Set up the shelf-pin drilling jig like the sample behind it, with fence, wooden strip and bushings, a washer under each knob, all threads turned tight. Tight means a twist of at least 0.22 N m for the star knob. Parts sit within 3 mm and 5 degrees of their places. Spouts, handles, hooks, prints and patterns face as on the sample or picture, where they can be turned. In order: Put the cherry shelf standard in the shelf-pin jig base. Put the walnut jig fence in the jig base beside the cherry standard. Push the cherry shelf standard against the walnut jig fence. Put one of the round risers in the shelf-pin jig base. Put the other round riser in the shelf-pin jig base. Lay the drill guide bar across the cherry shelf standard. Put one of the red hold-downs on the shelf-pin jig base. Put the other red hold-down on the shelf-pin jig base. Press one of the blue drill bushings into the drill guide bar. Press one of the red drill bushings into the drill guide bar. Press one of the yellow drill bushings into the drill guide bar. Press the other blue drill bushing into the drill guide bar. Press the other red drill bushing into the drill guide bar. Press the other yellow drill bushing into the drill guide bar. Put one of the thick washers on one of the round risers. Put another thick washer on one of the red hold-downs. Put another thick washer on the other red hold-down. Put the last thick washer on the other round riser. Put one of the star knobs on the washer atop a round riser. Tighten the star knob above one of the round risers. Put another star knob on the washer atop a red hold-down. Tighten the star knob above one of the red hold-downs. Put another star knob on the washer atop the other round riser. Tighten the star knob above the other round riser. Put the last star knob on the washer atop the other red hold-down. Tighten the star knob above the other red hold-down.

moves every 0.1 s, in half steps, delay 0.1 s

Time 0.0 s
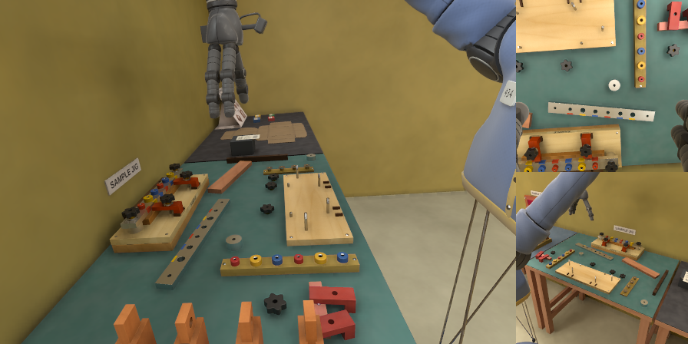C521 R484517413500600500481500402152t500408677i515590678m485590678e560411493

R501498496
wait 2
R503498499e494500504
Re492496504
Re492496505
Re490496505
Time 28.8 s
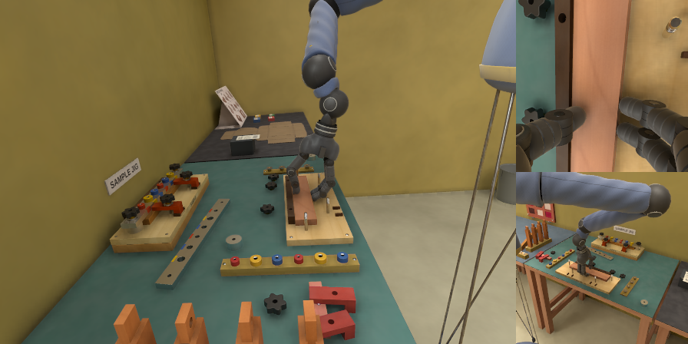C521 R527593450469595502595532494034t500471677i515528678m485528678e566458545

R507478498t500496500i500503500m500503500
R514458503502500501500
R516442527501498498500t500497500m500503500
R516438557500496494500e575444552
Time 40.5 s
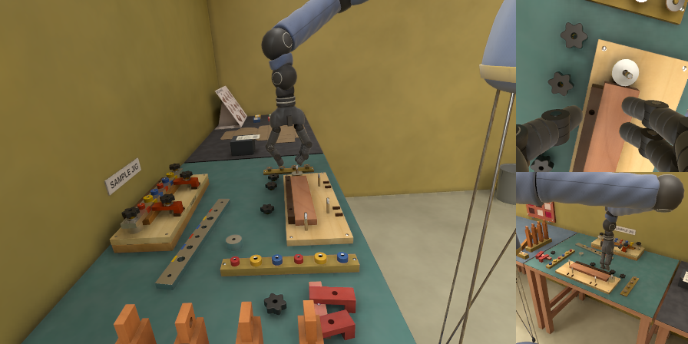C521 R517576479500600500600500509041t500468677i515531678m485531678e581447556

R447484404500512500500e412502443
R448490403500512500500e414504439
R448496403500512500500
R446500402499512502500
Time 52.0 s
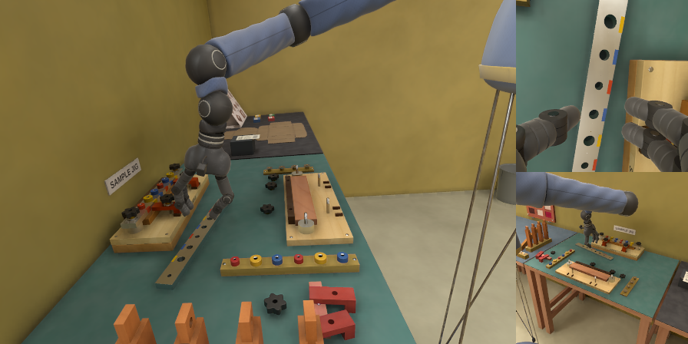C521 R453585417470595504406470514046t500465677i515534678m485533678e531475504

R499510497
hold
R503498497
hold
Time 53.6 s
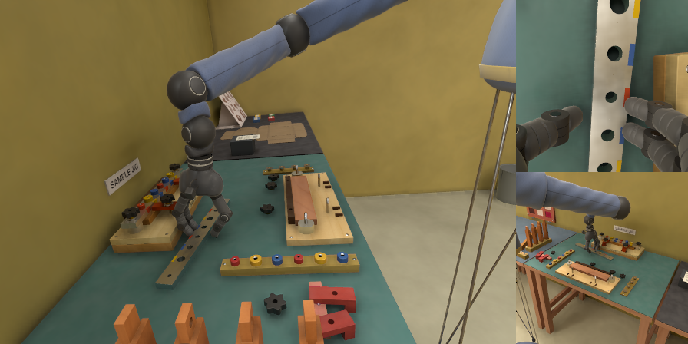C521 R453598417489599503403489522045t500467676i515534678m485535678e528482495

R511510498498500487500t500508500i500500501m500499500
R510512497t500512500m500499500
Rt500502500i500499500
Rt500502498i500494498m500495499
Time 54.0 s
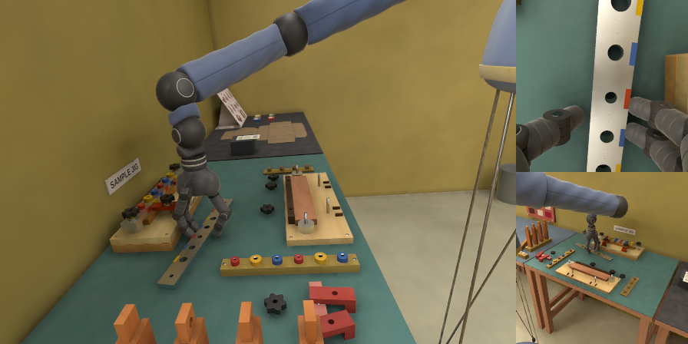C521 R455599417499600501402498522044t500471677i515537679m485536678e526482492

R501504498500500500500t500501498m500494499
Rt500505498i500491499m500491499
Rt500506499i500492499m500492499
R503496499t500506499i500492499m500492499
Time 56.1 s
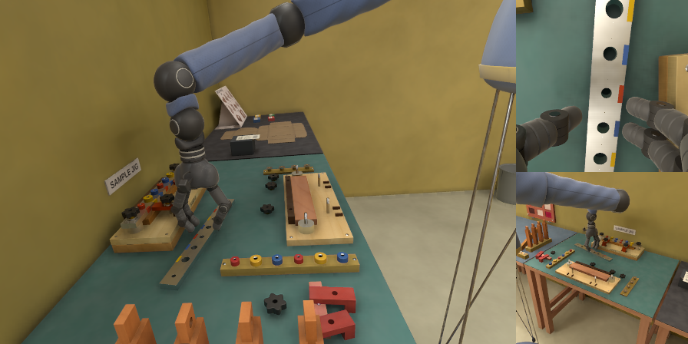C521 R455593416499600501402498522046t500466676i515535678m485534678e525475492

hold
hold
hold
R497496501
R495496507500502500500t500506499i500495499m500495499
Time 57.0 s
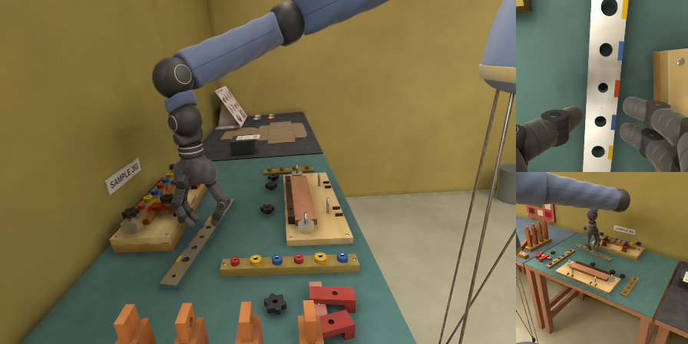C521 R454592418499600500403499523040t500468676i515531677m485531678e525474493

R503498499
R503508499i500501500
R503518499
R503526499
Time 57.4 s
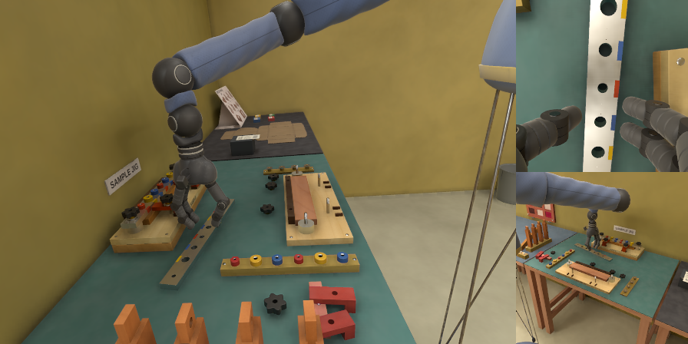C521 R454593418499600500403499523043t500467676i515532678m485532678e525474493

R501528498
R501522498
R501512498t500504500i500496500m500495500
R501504498500500500500t500512500i500489500m500489500
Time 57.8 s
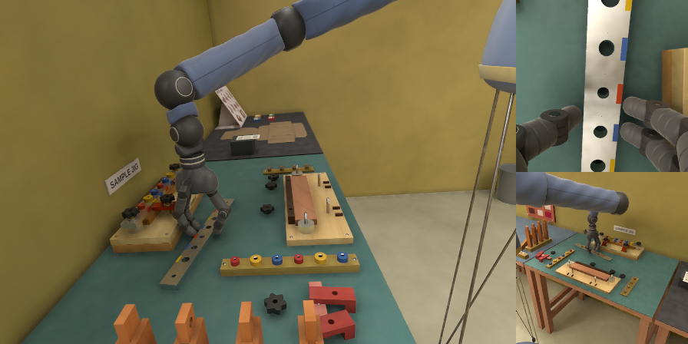C521 R454599418499600500403499523043t500466676i515532678m485532678e525478492

R503502497t500507499i500494499m500494499
Rt500518494i500488496m500487496
Rt500528488i500480492m500479492
Rt500529487i500478492m500477492
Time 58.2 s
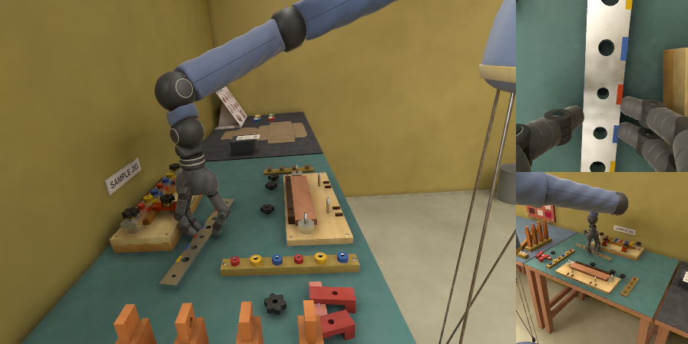C521 R454599418499600500403499523036t500470677i515528678m485528678e525478491

Rt500531486i500475491m500475491
Rt500531487
R503486499
R504470499500496500500
R514446503500482500500e496464516
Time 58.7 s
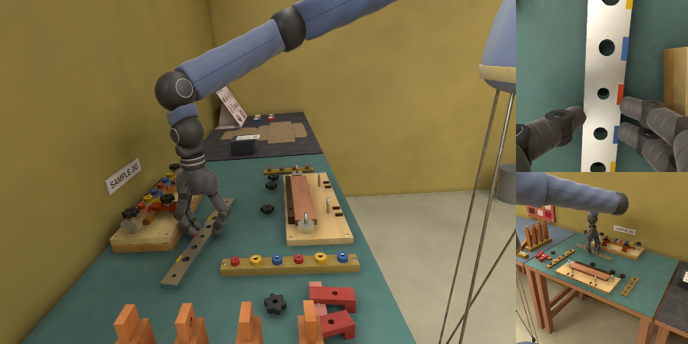C521 R454598418499600500403499523033t500471676i515527678m485527678e525478492

R525430507500468500500e495434526
R532430512500458500500e496424528
R536444513500452500500e499438525
R538458514501452498500e506456525
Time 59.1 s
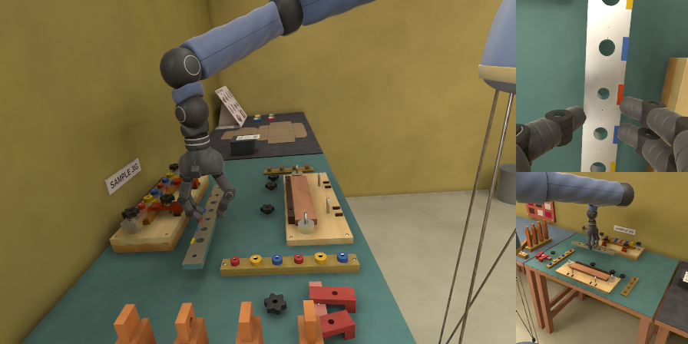C521 R459586420499600500400499498033t500471676i515527678m485527678e525466498

R538468514501452498500e508470524
R536470513501452498500e513476528
R537472515501452498500e512476526
R538476514501452498500e511474523
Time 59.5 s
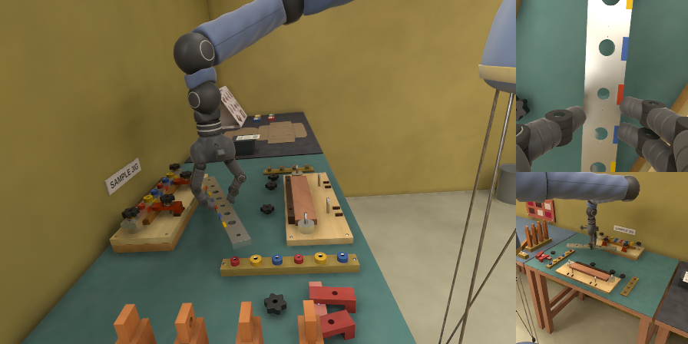C521 R467580424499600501407499462033t500471676i515527678m485527678e528458504

R536478513500452500500e514476526
R536478513498452499500e513478524
R536480513501452498500e515480524
R535482515501452498500e513480522
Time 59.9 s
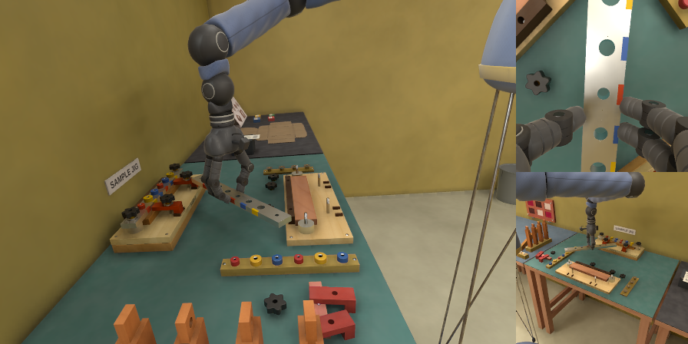C521 R475577427499600500427499431033t500471676i515527678m485527678e531452510

R538484514501452498500e513478522
R538484514500452500500e515484523
R536484513500452500500e514484520
R536486513500452500500e514480520
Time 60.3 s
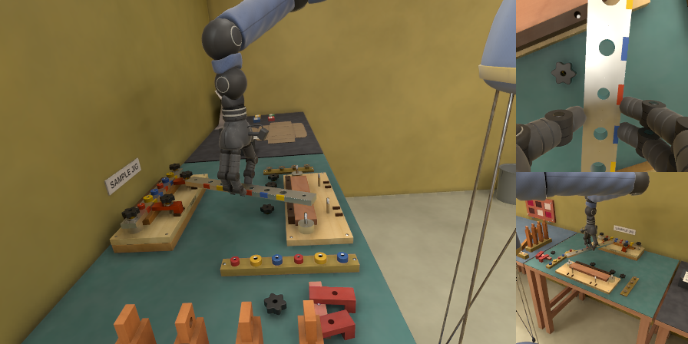C521 R482574431498600500457500410033t500471676i515527678m485527678e534448515

R536488513501452498500
R536486513501452498500
R536488513500452500500
R538492514500454500500
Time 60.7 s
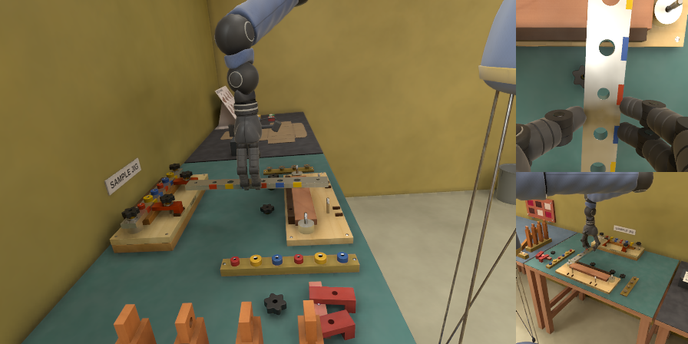C521 R491573434498600500497500400033t500471676i515527678m485527678e538443521

R538490514501454498500e515484518
R536490513501452498500e513482517
R536490513501452498500e518490521
R536492513500452500500e524504528
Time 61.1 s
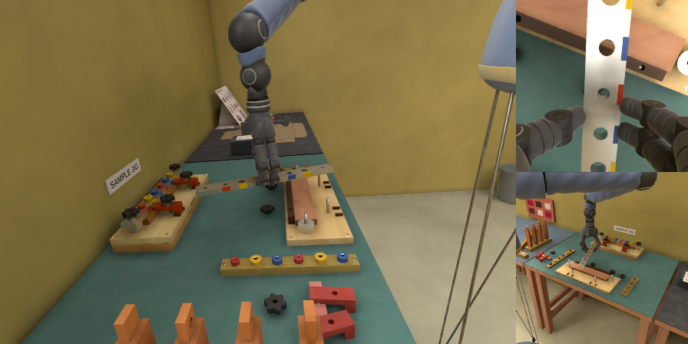C521 R497572438499600500528500404033t500471676i515527678m485527678e541440524

R536494513500452500500e522508527
R538496514501452498500e521500525
R536496513501452498500e518496521
R536498513500452500500e518496519
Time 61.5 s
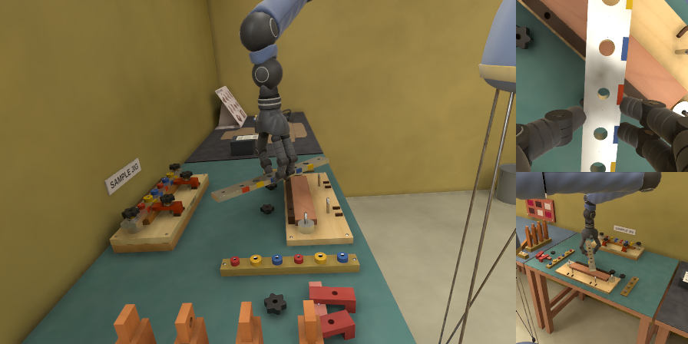C521 R505572441499600500561500421033t500471676i515527678m485527678e545440529

R536496513500452500500e520492520
R538498514500452500500e520494520
R536500513500452500500e520498520
R536504513500452500500e520500520
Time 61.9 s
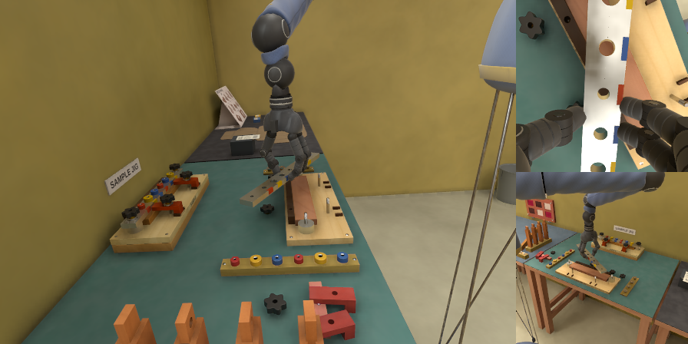C521 R512573444499600500585501448033t500471676i515527678m485527678e549439533

R536508513500452500500e519498518
R534512512500454500500
R532516512500458500500
R526520510501468498500
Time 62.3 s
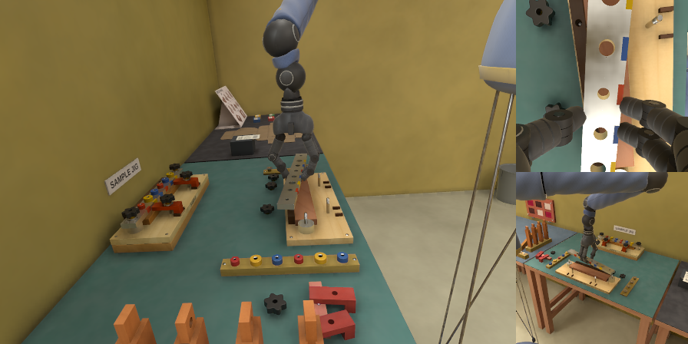C521 R520577448499600499599501484033t500471676i515527678m485527678e554439537

R518520504500480500500
R506510500
R504500499500498500500
R503494497
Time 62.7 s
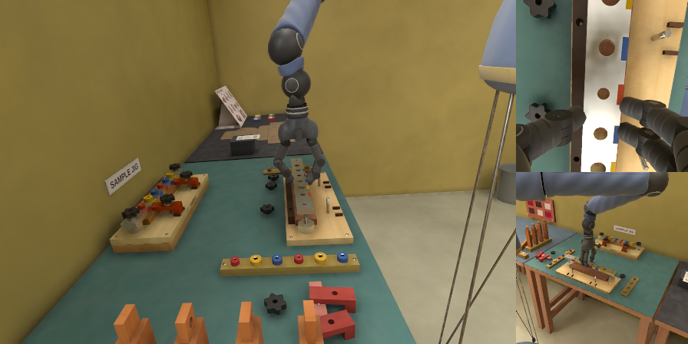C521 R522581449499600499600501494033t500471676i515527678m485527678e555442538

hold
R501494496502500501500
hold
R501496498
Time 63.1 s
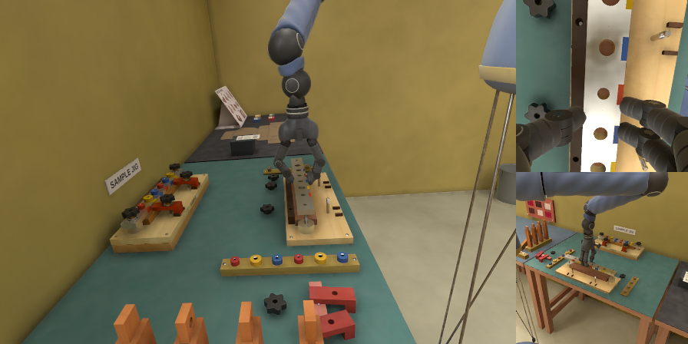C521 R522581449499600500600501494033t500471676i515527678m485527678e554442538

R503502499503500499500
R503504499
R501506496502500501500
R501506498
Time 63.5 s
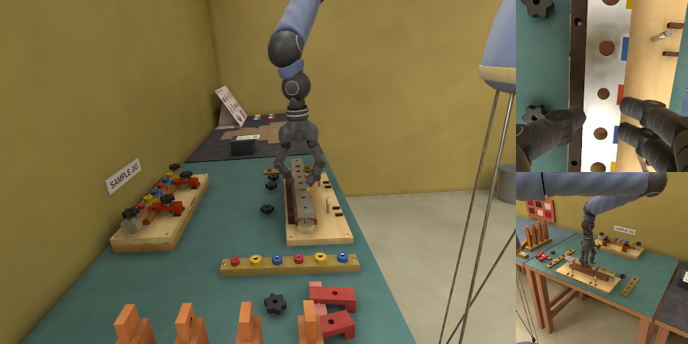C521 R523582449500600501600500494033t500471676i515527678m485527678e553443537

R501506498
R501504498
R503504499
R503504499
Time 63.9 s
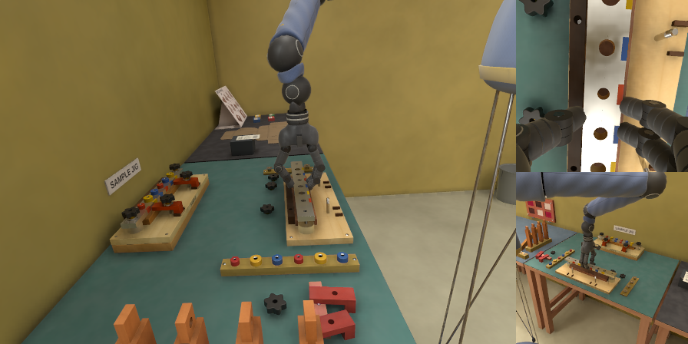C521 R522585449499600501600501494033t500471676i515527678m485527678e553445536

R503506497
R503506497e500502500
R501506496
R501504498
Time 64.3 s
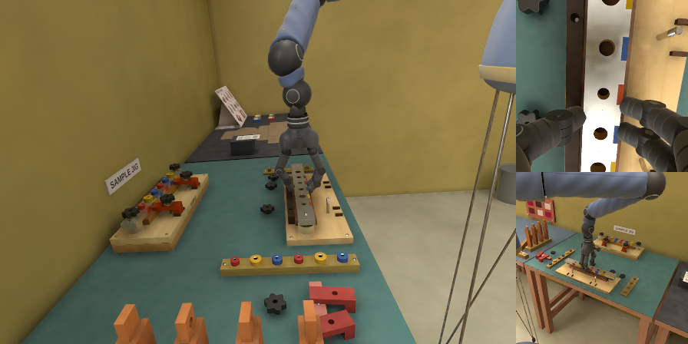C521 R523587449499600501600501494033t500471676i515527678m485527678e552446536

R501506498
R501502498
hold
R501494498
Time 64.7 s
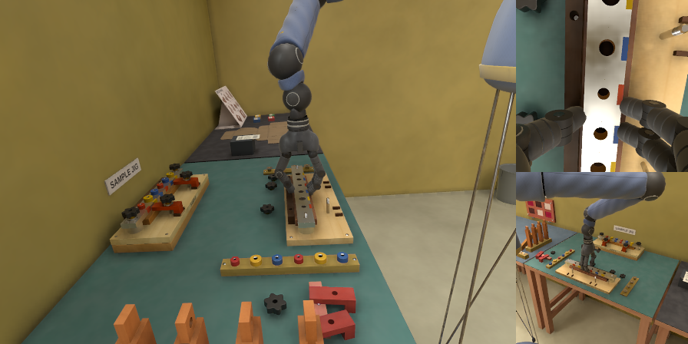C521 R522589449499600501600501494033t500471676i515527678m485527678e552447536

hold
hold
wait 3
R501498496t500517494i500486496m500486496
R501500496t500502500i500499500m500498500
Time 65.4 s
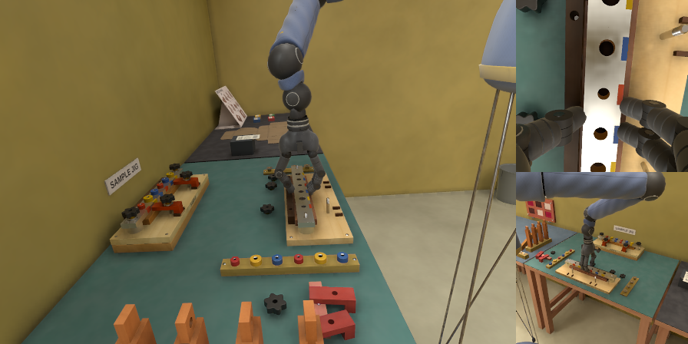C521 R522589449499600501600501494034t500472676i515528678m485527678e552447536

Rt500498500i500501500m500501500
Rt500497500i500502499m500502499
Rt500496500i500503499m500503499
Rt500496500i500503500
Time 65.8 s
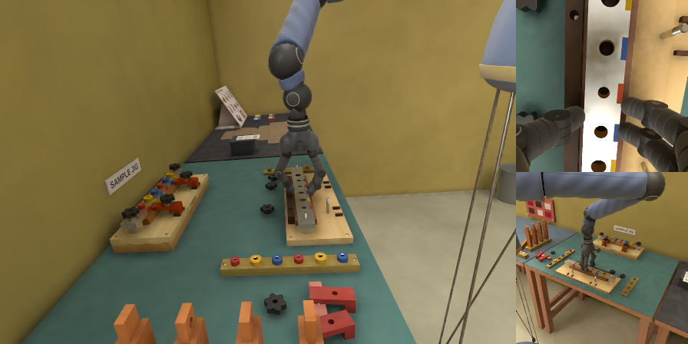C521 R522589449499600501600501494037t500470676i515530678m485530678e552447536

R503496499t500494500i500504500m500504500
R502480494t500484501i500511501m500512501
R502462484502500501500t500478500i500519500m500519500
R501456449t500482500i500518500m500518500
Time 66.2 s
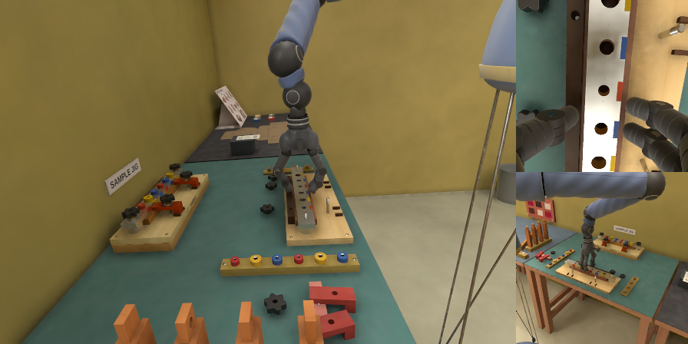C521 R522587448499600501600501494055t500460676i515537678m485537678e552446536

R503462414500502500500t500490500e447488447
R502472394500504500500i500506500m500506500e433496431
R502480388e430504422
R502488388501502498500e431512413
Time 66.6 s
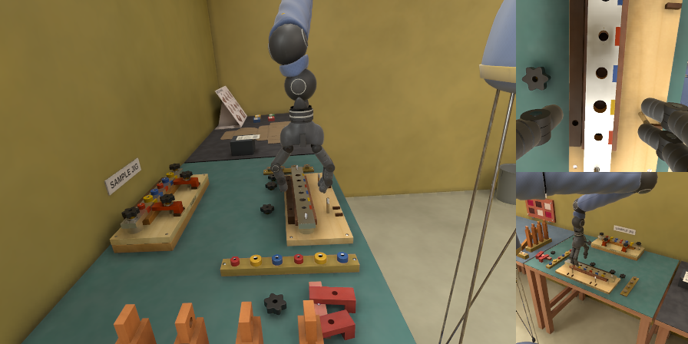C521 R523580427498600501600502492084t500446676i515552678m485553678e537444520

R500492387500502500500e434510412
R504498389500504500500e440518408
R502496388e445518406
R500500387500502500500e449518407
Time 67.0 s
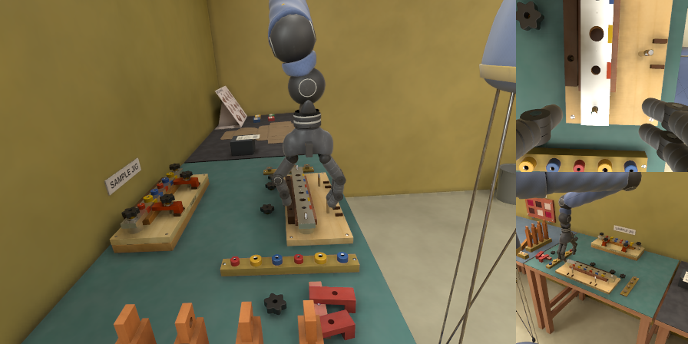C521 R523579406499600502599501490085t500446676i515553678m485553678e526445504

R500504389500502500500e454522403
R502504388498504499500e461522403
R502508388e465520402
R502512390499502502500e470526402
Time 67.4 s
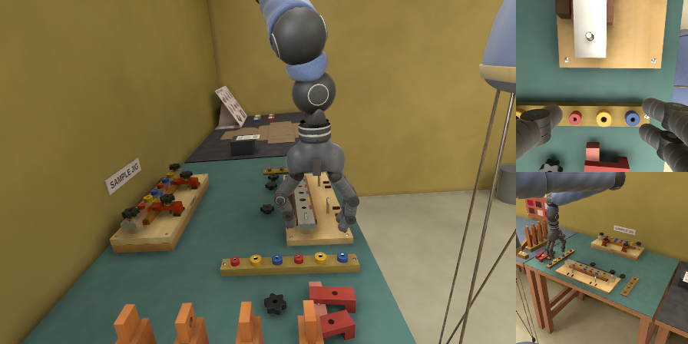C521 R523580382500600501599501488085t500446676i515553678m485553678e515449481

R502516390499502502500e476534402
R502524394e482536404
R501530404500502500500e487536412
R501532432e494534440
